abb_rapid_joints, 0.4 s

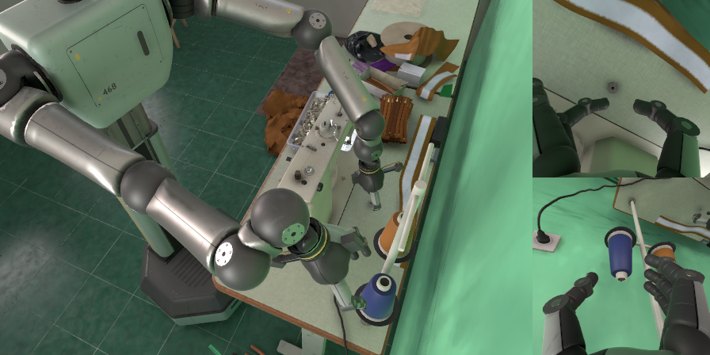R joints 69 -12 23 49 -75 -96 -58, 779 -62 447, 39 31 -86, -63 78 0, 68, tips 0 -44 145, 23 41 147, 0 42 146, -23 42 147. L joints 70 35 -106 58 -51 -7 -111, 631 351 54, 16 6 -98, 70 -71 7, 31, tips 0 25 129, 23 -103 129, 0 -24 131, -23 -103 129. Torso joints 870. Camera 868 -327 1084, -43 42 -80, 77 63 -8
T_ROB_R: MoveAbsJ [68.5,-12.3,22.6,49.2,-75.2,-96.1,-58.0], vmax, fine, tool0;
T_ROB_R: g_MoveTo 68.0;
T_ROB_R: Set_thumb [0.0,-43.9,144.7];
T_ROB_R: Set_index [23.0,41.5,146.5];
T_ROB_R: Set_middle [0.0,41.7,146.4];
T_ROB_R: Set_ring [-23.0,42.1,146.8];
T_ROB_L: MoveAbsJ [69.8,35.2,-105.8,57.7,-50.8,-7.2,-110.6], vmax, fine, tool0;
T_ROB_L: g_MoveTo 31.2;
T_ROB_L: Set_thumb [0.0,25.3,129.1];
T_ROB_L: Set_index [23.0,-103.0,128.7];
T_ROB_L: Set_middle [0.0,-23.6,130.8];
T_ROB_L: Set_ring [-23.0,-102.7,128.8];
Set_torso [869.5];

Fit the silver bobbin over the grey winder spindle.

T_ROB_R: Set_thumb [0.0,-44.1,144.7];
T_ROB_R: Set_middle [0.0,41.8,146.4];
T_ROB_R: Set_ring [-23.0,42.8,146.8];
T_ROB_L: MoveAbsJ [70.5,32.4,-111.9,56.5,-49.9,-6.9,-123.0], vmax, fine, tool0;
T_ROB_L: g_MoveTo 31.0;
T_ROB_L: Set_thumb [0.0,25.0,129.0];
T_ROB_L: Set_index [23.0,-102.4,128.5];
T_ROB_L: Set_middle [0.0,-23.7,130.1];
T_ROB_L: Set_ring [-23.0,-103.2,129.4];
